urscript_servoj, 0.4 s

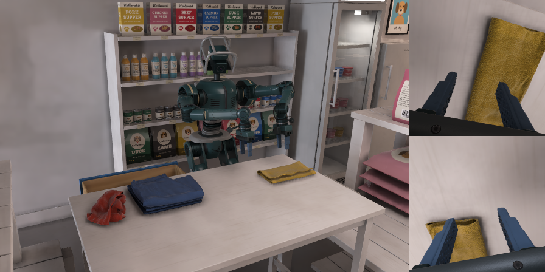R joints 88 24 -82 73 -101 89 -42, 588 -121 1021, 17 1 -99, -99 -1 -17, 56. L joints 105 20 -112 72 -79 73 -40, 590 120 1020, 17 1 -98, 98 1 18, 55. Torso joints 430. Base. Camera 2074 -1115 1723, -84 43 -33, 45 89 1
servoj([1.5320, 0.4130, -1.4379, 1.2757, -1.7650, 1.5549, -0.7297]) # right
rq_move(125) # right
servoj([1.8382, 0.3563, -1.9619, 1.2594, -1.3812, 1.2703, -0.7038]) # left
rq_move(128) # left
set_torso([0.430])
set_base([0.000, 0.000, 0.0000])

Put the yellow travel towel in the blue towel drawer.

servoj([1.5313, 0.4136, -1.4375, 1.2743, -1.7645, 1.5538, -0.7314]) # right
servoj([1.8375, 0.3537, -1.9620, 1.2565, -1.3810, 1.2711, -0.7042]) # left
set_base([0.005, 0.038, -0.0001])
